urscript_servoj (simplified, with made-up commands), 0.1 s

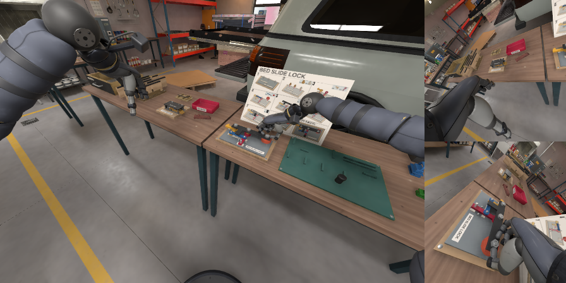R joints 100 54 -106 79 115 -50 -30, 628 -289 39, 0 0 -100, 69 72 0, 12, tips 17 28 106, 17 67 108, 7 44 74, -10 40 66, -22 39 60. L joints 98 43 -63 98 70 -99 49, 574 203 248, 0 0 -100, -100 0 0, 96, tips 15 12 123, 21 -106 124, 4 -106 125, -13 -107 122, -28 -104 102. Torso joints 622. Base. Camera 135 -5 453, 75 -5 -66, -6 -100 0
right: servoj([1.7535, 0.9467, -1.8561, 1.3836, 2.0118, -0.8713, -0.5219])
right: rq_move(222)
right: set_thumb([0.017, 0.028, 0.106])
right: set_index([0.017, 0.067, 0.108])
right: set_middle([0.007, 0.044, 0.074])
right: set_ring([-0.010, 0.040, 0.066])
right: set_little([-0.022, 0.039, 0.060])
left: servoj([1.7158, 0.7472, -1.0995, 1.7077, 1.2258, -1.7263, 0.8476])
left: rq_move(0)
left: set_thumb([0.015, 0.012, 0.123])
left: set_index([0.021, -0.106, 0.124])
left: set_middle([0.004, -0.106, 0.125])
left: set_ring([-0.013, -0.107, 0.122])
left: set_little([-0.028, -0.104, 0.102])
set_torso([0.622])
set_base([0.000, 0.000, 0.0000])

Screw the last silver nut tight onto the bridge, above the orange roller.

right: servoj([1.7539, 0.9466, -1.8573, 1.3840, 2.0102, -0.8706, -0.5191])
right: rq_move(224)
right: set_thumb([0.017, 0.030, 0.106])
right: set_index([0.017, 0.064, 0.108])
right: set_ring([-0.010, 0.040, 0.065])
left: servoj([1.7158, 0.7465, -1.0998, 1.7065, 1.2256, -1.7261, 0.8471])
set_base([0.000, 0.000, 0.0001])
